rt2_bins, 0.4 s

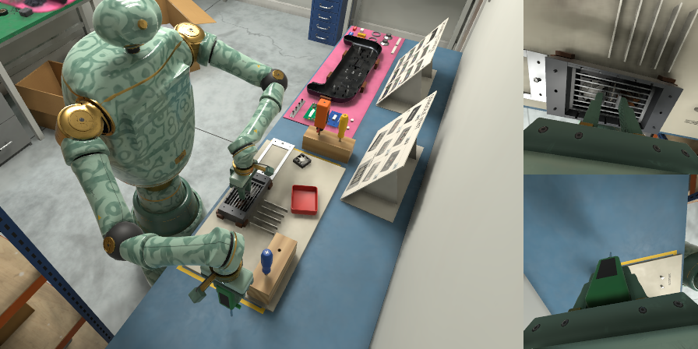R 563 -358 191, -1 0 -100, -100 1 1, 42. L 388 25 51, 0 0 -100, 0 -100 0, 29. Base. Camera 803 -659 1057, -30 59 -75, 89 46 1

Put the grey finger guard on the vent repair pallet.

0 128 128 128 128 128 128 182 128 135 148 128 128 128 255 128 128 128
